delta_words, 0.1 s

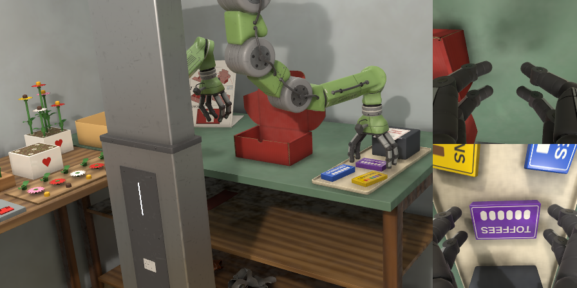R 440 601 1673, 0 100 -1, -74 1 68, 109, tips 19 -62 146, 18 62 147, -18 62 147, -18 -62 146. L -40 499 1995, 12 99 4, -76 7 64, 35, tips 18 27 147, 18 -24 147, -18 -24 147, -18 25 147. Base. Camera 629, -3 29 96, 100 9 0

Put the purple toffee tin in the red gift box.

R down 9 tipaway 0t500500500i500500500m500500500r500500500 L right 0 close 7t500499500i500501500m500501500r500498500 B500500500
